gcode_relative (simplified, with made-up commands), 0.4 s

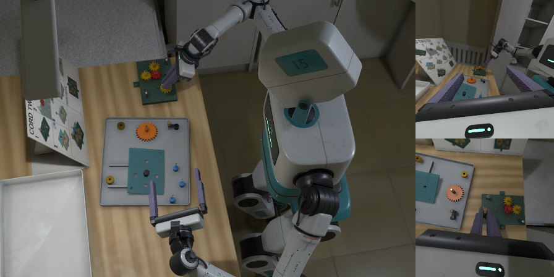R 437 -338 110, 45 -1 -89, -2 -100 0, 10. L 437 108 259, 2 -99 -10, -94 -6 33, 128. Base. Camera 491 847 1814, -9 -49 -87, -99 10 5

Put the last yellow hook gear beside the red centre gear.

T1 G91 G1 X-3.0 Y-67.8 Z-8.5 A0.3 B-0.1 C-15.7 S0.2
